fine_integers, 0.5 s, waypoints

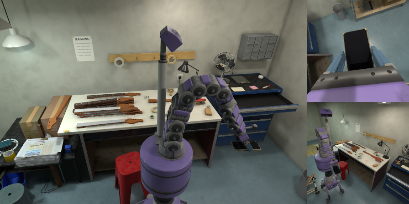R 522 -2 349, 55 0 -83, 0 -100 0, 79. Base. Camera -116 -942 1256, 3 85 -52, 100 -3 0
52170,-156,34947,-30079,59,-9060,7853,0,0,0

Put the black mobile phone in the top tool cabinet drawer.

52063,-140,35047,-30069,62,-9072,5800,12457,38,94
